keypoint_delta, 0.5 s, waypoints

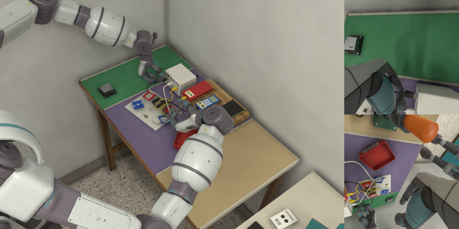R 26 1022 985, -39 6 92, -59 75 -30, 12, tips 21 35 153, 23 81 155, 9 54 93. L -49 1187 1311, 67 72 -18, 70 -69 -20, 0, tips 25 -48 134, 28 -64 136, 9 -56 78. Base. Camera 1234, 1 74 68, 100 -1 0

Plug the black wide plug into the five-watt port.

R500500500503497501498503499t500500500i500500500m500500500 L503501501503496500497502502t502485491i503515490m500500500 B500500500
